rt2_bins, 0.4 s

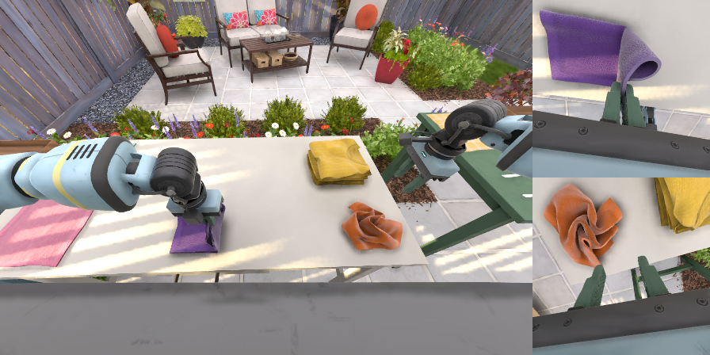R 483 -403 940, 1 9 -100, 100 -5 1, 47. L 378 156 897, 1 -5 -100, -2 -100 5, 5. Base. Head 0 52. Camera 162 0 1361, 62 0 -78, 0 -100 0

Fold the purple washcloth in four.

0 128 128 128 128 128 128 146 128 162 124 102 130 128 244 128 128 128 128 128
